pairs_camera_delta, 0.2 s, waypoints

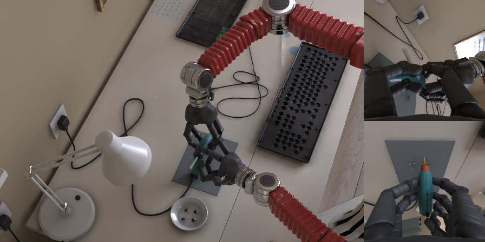R 70 68 1857, 11 82 56, 92 12 -37, 22, tips 19 -18 146, 18 21 146, -18 22 146, -18 -20 146. L 51 92 1789, -78 -41 47, 17 -86 -47, 0, tips 1 1 146, 18 -13 109, -18 -12 108, -18 11 109. Camera 1671, -5 -54 -84

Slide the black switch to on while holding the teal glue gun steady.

R: position x=+0 y=+0 z=+0 rotation rx=-0.1 ry=+0.0 rz=+0.0 grip=-15 thumb thumb_x=+0 thumb_y=+36 thumb_z=-22 index index_x=+0 index_y=-50 index_z=-34 middle middle_x=+0 middle_y=-51 middle_z=-34 ring ring_x=+0 ring_y=+48 ring_z=-34 | L: position x=+4 y=-5 z=+7 thumb thumb_x=+0 thumb_y=-1 thumb_z=+1 index index_x=+0 index_y=+1 index_z=-1 middle middle_x=+0 middle_y=+0 middle_z=+0 ring ring_x=+0 ring_y=+0 ring_z=+0
